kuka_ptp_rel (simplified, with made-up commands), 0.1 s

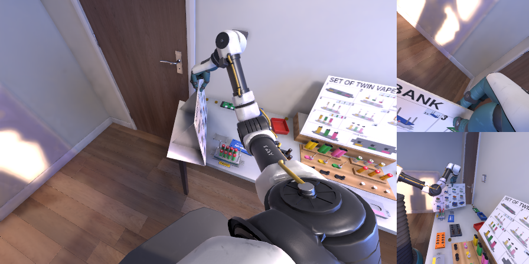R joints 51 36 89 64 -105 -30, 559 -359 284, 5 6 -100, 71 70 8, 0, tips 15 37 124, 24 49 125, 6 52 125, -10 43 56, -22 42 50. Torso joints 348. Base. Head -32 47. Camera 77 -48 646, 55 -36 -75, -53 -85 2

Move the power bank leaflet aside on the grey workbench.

PTP_REL {A1 0.93, A2 -2.03, A3 -1.14, A4 -2.68, A5 -0.78, A6 -0.72}
SET_middle({middle_x 0.3, middle_y -1.2, middle_z -1.1})
